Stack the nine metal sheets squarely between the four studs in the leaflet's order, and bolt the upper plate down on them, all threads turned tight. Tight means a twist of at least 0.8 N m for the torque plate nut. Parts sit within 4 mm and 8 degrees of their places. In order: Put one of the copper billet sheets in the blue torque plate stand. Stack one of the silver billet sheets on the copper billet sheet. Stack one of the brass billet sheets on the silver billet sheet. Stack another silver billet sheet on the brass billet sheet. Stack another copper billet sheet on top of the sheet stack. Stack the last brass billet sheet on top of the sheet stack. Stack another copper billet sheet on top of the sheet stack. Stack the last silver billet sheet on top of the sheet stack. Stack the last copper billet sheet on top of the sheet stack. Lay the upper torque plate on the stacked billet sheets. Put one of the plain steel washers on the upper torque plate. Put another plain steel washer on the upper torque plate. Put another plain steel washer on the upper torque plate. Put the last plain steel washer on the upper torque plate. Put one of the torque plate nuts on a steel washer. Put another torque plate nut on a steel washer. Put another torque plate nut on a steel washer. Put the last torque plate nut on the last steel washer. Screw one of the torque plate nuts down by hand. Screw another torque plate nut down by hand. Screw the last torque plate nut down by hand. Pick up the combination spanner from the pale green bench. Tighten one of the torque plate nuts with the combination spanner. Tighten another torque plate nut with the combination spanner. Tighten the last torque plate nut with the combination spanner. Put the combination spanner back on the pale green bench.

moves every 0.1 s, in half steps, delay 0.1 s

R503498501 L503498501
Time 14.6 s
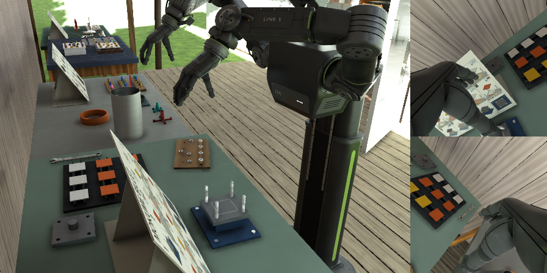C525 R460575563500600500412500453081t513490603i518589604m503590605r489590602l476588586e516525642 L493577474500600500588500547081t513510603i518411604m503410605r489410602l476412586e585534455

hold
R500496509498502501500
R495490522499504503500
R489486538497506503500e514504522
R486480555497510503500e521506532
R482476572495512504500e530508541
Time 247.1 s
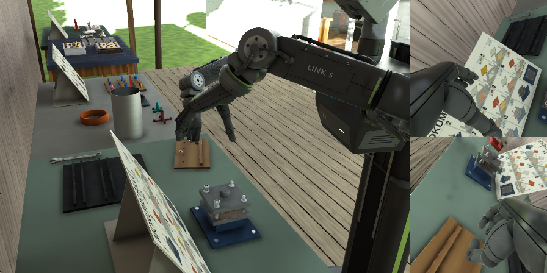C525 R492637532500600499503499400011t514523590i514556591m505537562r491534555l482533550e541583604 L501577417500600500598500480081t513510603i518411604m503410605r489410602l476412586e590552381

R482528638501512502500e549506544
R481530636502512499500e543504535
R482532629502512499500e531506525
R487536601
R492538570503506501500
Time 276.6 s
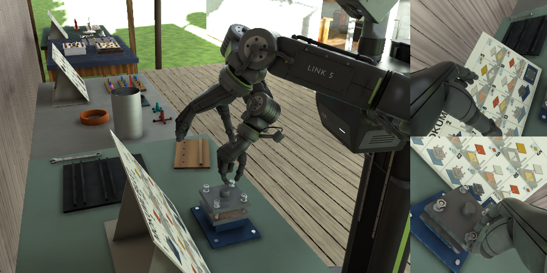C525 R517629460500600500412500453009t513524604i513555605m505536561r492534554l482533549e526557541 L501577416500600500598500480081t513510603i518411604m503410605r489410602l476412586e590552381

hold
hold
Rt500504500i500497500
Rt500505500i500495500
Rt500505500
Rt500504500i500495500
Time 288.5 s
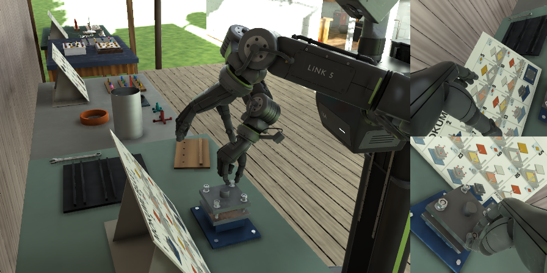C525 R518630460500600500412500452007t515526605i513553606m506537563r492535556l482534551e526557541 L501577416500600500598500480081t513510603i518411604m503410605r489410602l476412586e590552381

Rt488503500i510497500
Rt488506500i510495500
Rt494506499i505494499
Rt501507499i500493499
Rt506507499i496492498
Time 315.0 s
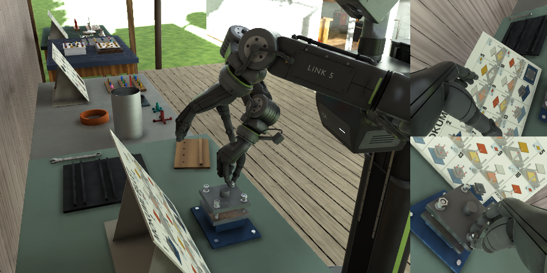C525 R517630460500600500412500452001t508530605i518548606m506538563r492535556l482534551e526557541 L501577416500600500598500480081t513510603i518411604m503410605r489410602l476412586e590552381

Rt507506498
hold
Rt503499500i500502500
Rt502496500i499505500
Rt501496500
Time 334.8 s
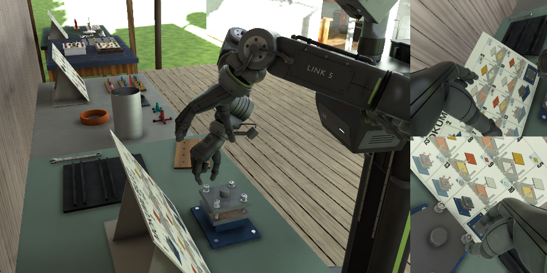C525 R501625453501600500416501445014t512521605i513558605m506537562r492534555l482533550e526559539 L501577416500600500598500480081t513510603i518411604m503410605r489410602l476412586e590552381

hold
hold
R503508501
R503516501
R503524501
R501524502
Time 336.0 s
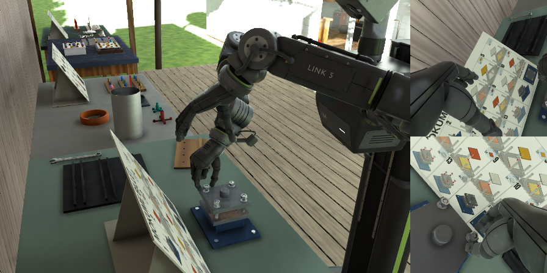C525 R501630453500600500416500445014t512521605i513558605m506537562r492534555l482533550e525561539 L501577416500600500598500480081t513510603i518411604m503410605r489410602l476412586e590552381

Rt500506500i500496500
Rt500505500i500493500
Rt500505500i500493500
Rt500500499i500494500
Ri501493500
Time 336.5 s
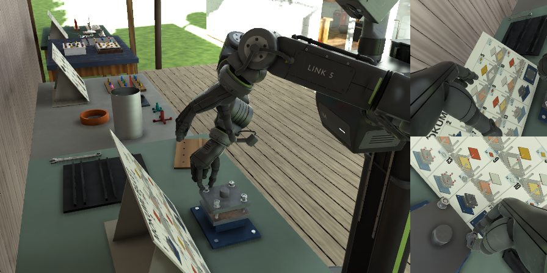C525 R501630453500600500416500445004t512528605i513551606m506536562r492534555l482533550e525561539 L501577416500600500598500480081t513510603i518411604m503410605r489410602l476412586e590552381

Rt501506498i501494498
Rt501508498i501493497m500500498r500500498l501500498
Rm500500497
Rt501507499r500500497
Rm500500497l500500498
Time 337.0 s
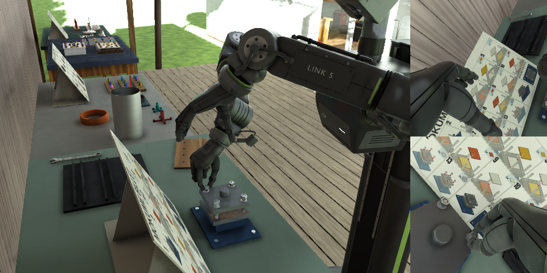C525 R501630453500600500416500445003t513528604i513550606m506537560r492534553l482533548e525561539 L501577416500600500598500480081t513510603i518411604m503410605r489410602l476412586e590552381

Rr500500498
hold
hold
Rm500500499r500501499l500501499
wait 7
Rt500502499i500498499m500500501r500500501l500500501
Rt500496500i500504500m500500502r500500502
Rt499495500i501504500m500500503l500500502
Rt495497500i505503500r500500502
Rt491501500i508499500m500500502r500500502l500500502
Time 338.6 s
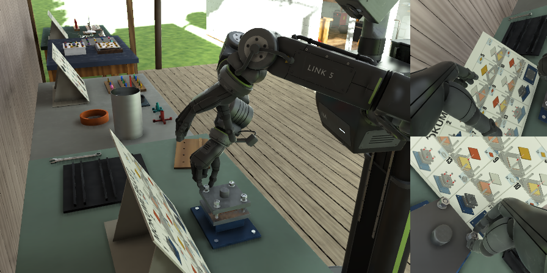C525 R501630453500600500416500445007t512525605i513552606m506537559r492534552l482534547e525561539 L501577416500600500598500480081t513510603i518411604m503410605r489410602l476412586e590552381

Rt490505500i510496500m500500502
Rt493506500i506495500r500500502
Rt499507500i501494500l501500501
Rt505507500i497493499
Rt507507499i496492498m500500501
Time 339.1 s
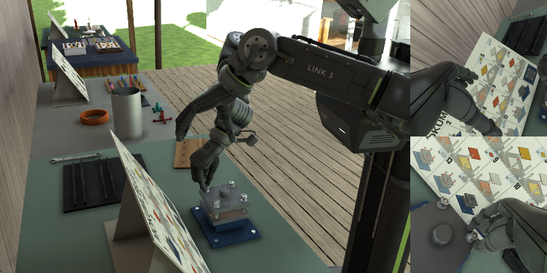C525 R501630453500600500416500445001t501530605i524549606m506537562r492534555l482534549e525561539 L501577416500600500598500480081t513510603i518411604m503410605r489410602l476412586e590552381

Rt506504500i496495499
Rt506503500r500500501l500500501
Rt506503499i497496498
Rt506503499i497496498
Rt507504499i497496498
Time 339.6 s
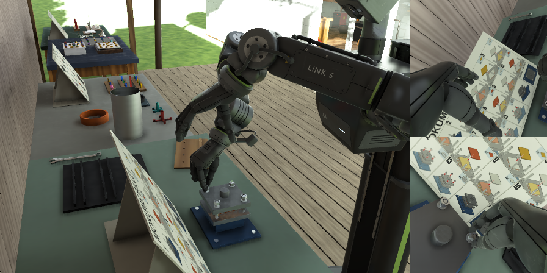C525 R501630453500600500416500445000t505531605i520547606m506537562r492534556l482534550e525561539 L501577416500600500598500480081t513510603i518411604m503410605r489410602l476412586e590552381

Rt507504499i496496498
Rt507505498i496495498m500501501
Rt507506498
hold
Rt503499500i499501500
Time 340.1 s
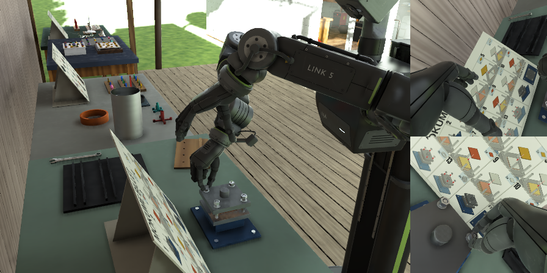C525 R501630453500600500416500445003t511528605i514550606m506537563r492534556l482534550e525561539 L501577416500600500598500480081t513510603i518411604m503410605r489410602l476412586e590552381

Rt502496500i499504500
Rt501496500i499505500
Rt497497500i502503500
Rt492500500i507500500
Rt489503500i510496500
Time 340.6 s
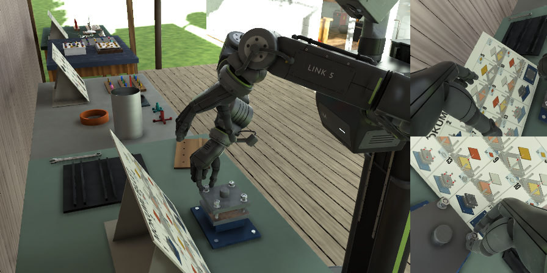C525 R501630453500600500416500445009t513524605i513554606m506538563r492534556l482534550e525561539 L501577416500600500598500480081t513510603i518411604m503410605r489410602l476412586e590552381

Rt490505500i509495500
Rt496506499i504494499
Rt503508499i499493499
Rt507508499i496492498
Rt507505500i496495499
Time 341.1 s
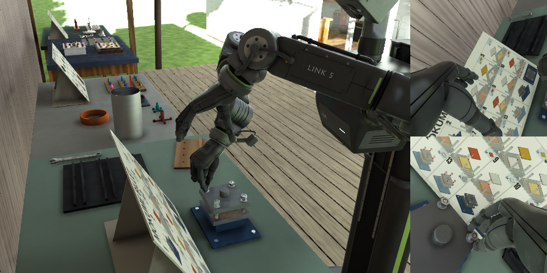C525 R501630453500600500416500445000t502531605i523547606m506538563r492534556l482534550e525561539 L501577416500600500598500480081t513510603i518411604m503410605r489410602l476412586e590552381

hold
Ri497496499
Rt506503499i497496498
Ri496496498
Rt507504498i496496498
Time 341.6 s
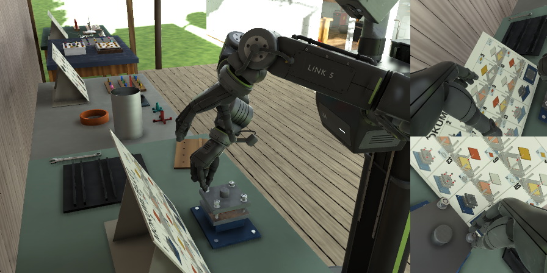C525 R501629453500600500416500445000t505531605i520547606m506538563r492534556l482534550e525561539 L501577416500600500598500480081t513510603i518411604m503410605r489410602l476412586e590552381

Rt507505498i496495498
Rt507505498i497495498
Rt506506498
Rt504500500i499500500
Rt502497500i499503500
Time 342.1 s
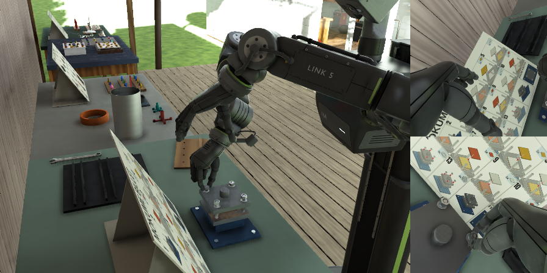C525 R501630453500600500416500445003t511528605i514549606m506538563r492534556l482534550e525561539 L501577416500600500598500480081t513510603i518411604m503410605r489410602l476412586e590552381

Rt501496500i499505500
Rt499497500i501504500
Rt494499500i505501500
Rt490502500i509498500
Rt489505500i510495500
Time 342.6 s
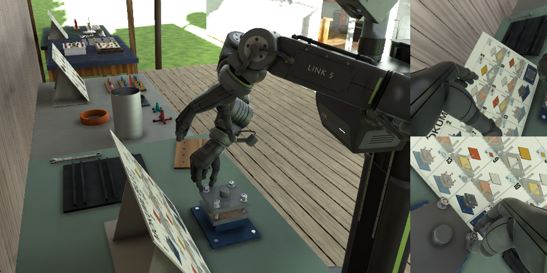C525 R501630453500600500416500445009t511524605i515554606m506538563r492534556l482534550e525561539 L501577416500600500598500480081t513510603i518411604m503410605r489410602l476412586e590552381

Rt494506500i506494500
Rt500507499i500493499
Rt505508499i496492498
Rt507507499i496493498
Rt506503500i497496499
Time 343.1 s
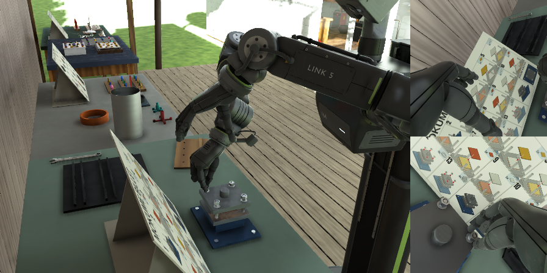C525 R501630453500600500416500445000t503532605i522546606m506538563r492534556l482534550e525561539 L501577416500600500598500480081t513510603i518411604m503410605r489410602l476412586e590552381

hold
Rt506503499i497496498
Rt507503499i497496498
Rt507503499i496496498
Rt508504499i496496498
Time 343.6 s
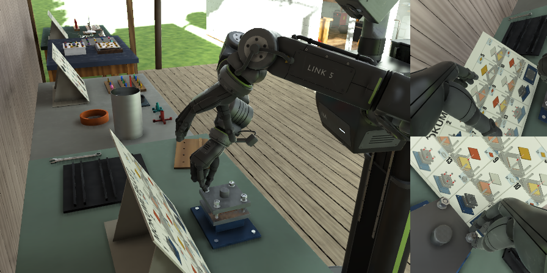C525 R501630453500600500416500445000t506531605i519548606m506538563r492534556l482534550e525561539 L501577416500600500598500480081t513510603i518411604m503410605r489410602l476412586e590552381

Ri496495498
Rt507506498
hold
Rt503498500i499502500
Rt502496500i499505500
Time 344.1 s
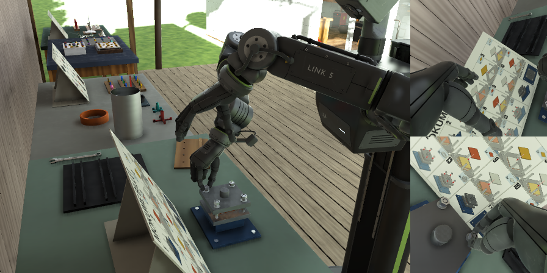C525 R501630453500600500416500445003t512528605i513550606m506538563r492534556l482534550e525561539 L501577416500600500598500480081t513510603i518411604m503410605r489410602l476412586e590552381

Rt500496500
Rt496497500i503503500
Rt491501500i508499500
Rt489504500i511496500
Rt492506500i508494500
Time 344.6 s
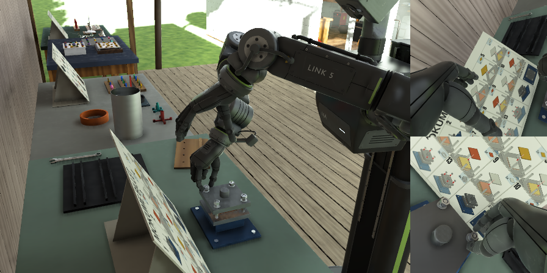C525 R501630453500600500416500445009t509524605i516554606m506538563r492534556l482534550e525561539 L501577416500600500598500480081t513510603i518411604m503410605r489410602l476412586e590552381

Rt498506499i503494499
Rt503507499i497493499
Rt506508499i495492498
Rt506504500i496495499
hold
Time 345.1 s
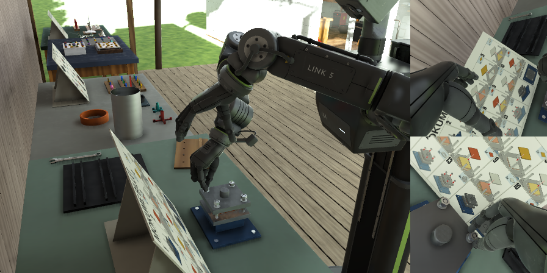C525 R501630453500600500416500445000t504532605i521546606m506538563r492534556l482534550e525561539 L501577416500600500598500480081t513510603i518411604m503410605r489410602l476412586e590552381

Rt506503500i497496499
Rt506503499i497496498
Rt507504499i497496498
Rt507504498i496496498
Rt507505498
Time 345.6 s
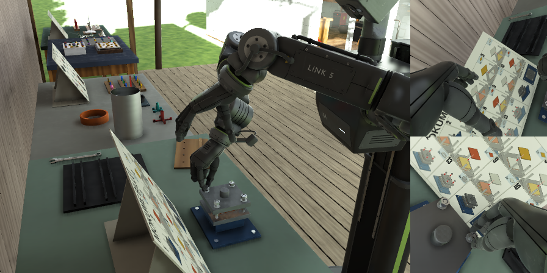C525 R501630453500600500416500445000t507530605i518548606m506538564r492534556l482534550e525561539 L501577416500600500598500480081t513510603i518411604m503410605r489410602l476412586e590552381

Rt507506498i497495498
hold
Rt503499500i499501500
Rt502497500i499503500
Rt501496500i499504500
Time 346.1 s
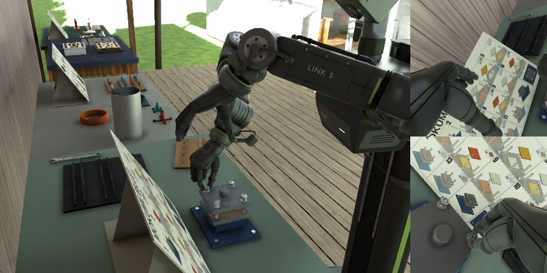C525 R501630453500600500416500445004t512528605i513550606m506538563r492534556l482534550e525561539 L501577416500600500598500480081t513510603i518411604m503410605r489410602l476412586e590552381

Rt498497500i501503500
Rt493499500i506501500
Rt490503500i510498500
Rt490505500i510495500
Rt495506500i505494500
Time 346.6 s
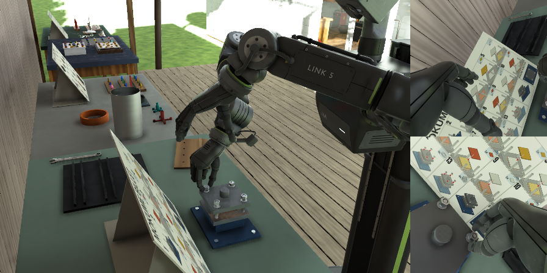C525 R501630453500600500416500445008t507525605i519553606m506538564r492534556l482534550e525561539 L501577416500600500598500480081t513510603i518411604m503410605r489410602l476412586e590552381

Rt501507499i499493499
Rt506508499i496492498
Rt506507499i495493498
Rt506503500i497496499
Ri497496499
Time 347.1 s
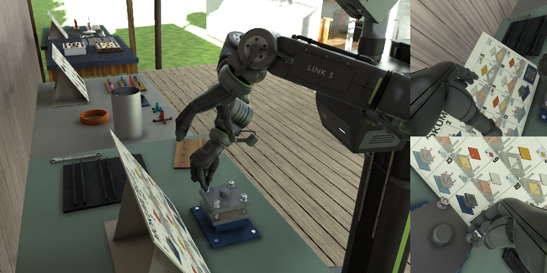C525 R501630453500600500416500445000t504533605i521546606m506538563r492534556l482534550e525561539 L501577416500600500598500480081t513510603i518411604m503410605r489410602l476412586e590552381

R502500504t506503499i497496498
Rt507503499i497496498
Ri496496498
Rt507504498i496495498
Rt507505498
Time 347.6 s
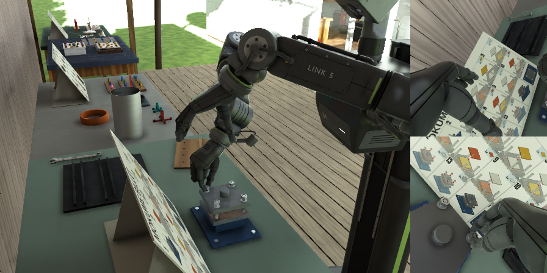C525 R501630453500600500416500445001t507530605i518549606m506538563r492534556l482534550e525562539 L501577416500600500598500480081t513510603i518411604m503410605r489410602l476412586e590552381

Ri498494498
Rt505506498
Rt502498500i499502500
Rt502495500i500505500
Rt500496500
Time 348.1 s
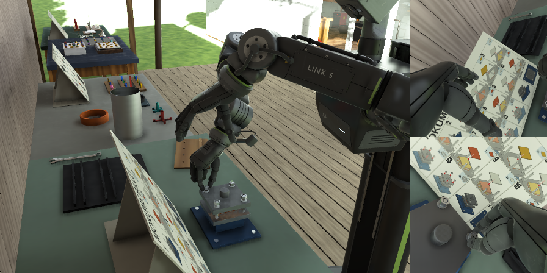C525 R501630453500600500416500445004t513528605i513550606m506538564r492534556l482534550e525562539 L501577416500600500598500480081t513510603i518411604m503410605r489410602l476412586e590552381

Rt495498500i504502500
Rt490502500i508499500
Rt489505500i510496500
Rt493506500i507494500
Rt499506499i502494499
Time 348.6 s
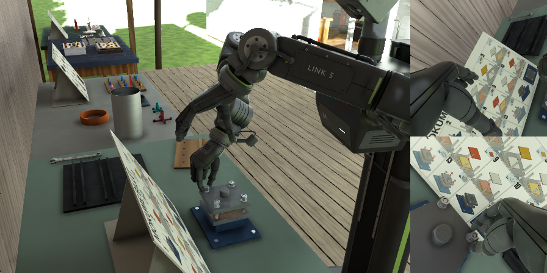C525 R501630453500600500416500445007t504526605i521552606m506538564r492534556l482534550e525562539 L501577416500600500598500480081t513510603i518411604m503410605r489410602l476412586e590552381

Rt504507499i497493498
Rt506507499i495492498
Rt506504500i497495499
Ri497496499
Rt506503500
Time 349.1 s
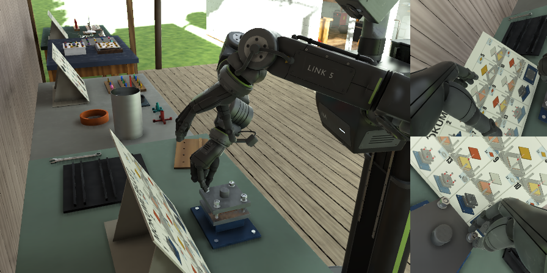C525 R501630453500600500416500445000t504532604i521546606m506538563r492534556l482534550e525562539 L501577416500600500598500480081t513510603i518411604m503410605r489410602l476412586e590552381

Rt506503499i496496498
Rt507503499i496496498
Rt507504499i496495498
Rt507505498i497495498
Rt507506498i498494498
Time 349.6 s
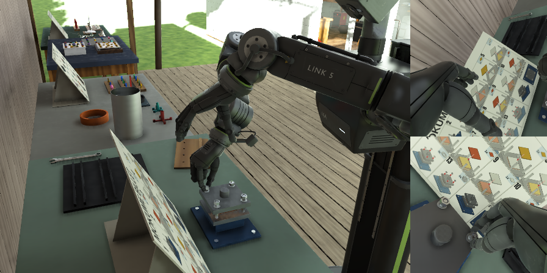C525 R501630453500600500416500445001t508529605i516549606m506538564r492534556l482534550e525562539 L501577416500600500598500480081t513510603i518411604m503410605r489410602l476412586e590552381

hold
Rt503499500i499501500
Rt502496500i499504500
Rt501495500i499504500
Rt497497500i502503500
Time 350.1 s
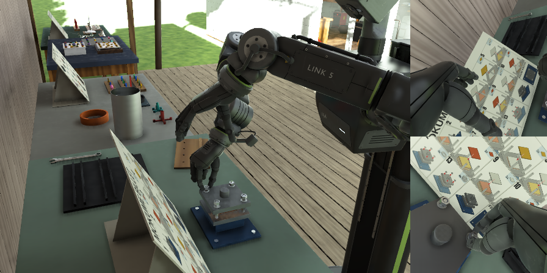C525 R501630453500600500416500445005t513527605i513551606m506538564r492534556l482534550e525562539 L501577416500600500598500480081t513510603i518411604m503410605r489410602l476412586e590552381

Rt492500500i507500500
Rt489504500i510497500
Rt490506500i509495500
Rt496506499i504494499
Rt502507499i498493499
